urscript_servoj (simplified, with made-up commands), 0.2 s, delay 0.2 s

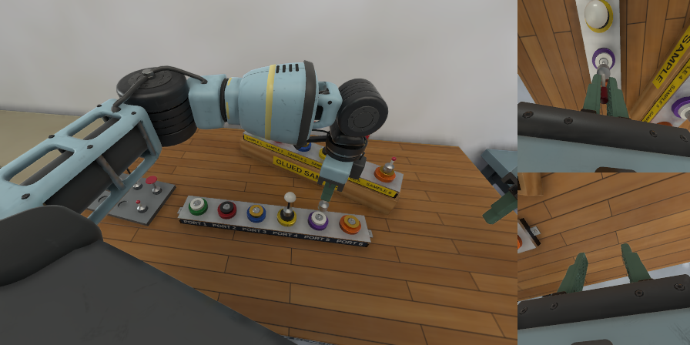R joints 118 47 -93 86 -85 93 -154, 552 -312 178, 0 -1 -100, 21 -98 1, 51. L joints 114 13 -91 85 94 -89 159, 502 14 150, 0 -1 -100, 100 -6 0, 10. Torso joints 453. Base. Head 24 45. Camera 160 33 521, 65 29 -71, 41 -91 0
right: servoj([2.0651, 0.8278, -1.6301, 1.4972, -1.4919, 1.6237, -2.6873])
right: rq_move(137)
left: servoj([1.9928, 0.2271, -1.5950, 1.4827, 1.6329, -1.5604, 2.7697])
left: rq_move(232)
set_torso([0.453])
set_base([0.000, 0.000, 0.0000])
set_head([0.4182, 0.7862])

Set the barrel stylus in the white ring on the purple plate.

left: servoj([1.9835, 0.2279, -1.5991, 1.4836, 1.6245, -1.5533, 2.7689])
left: rq_move(255)
set_base([0.000, 0.000, -0.0003])
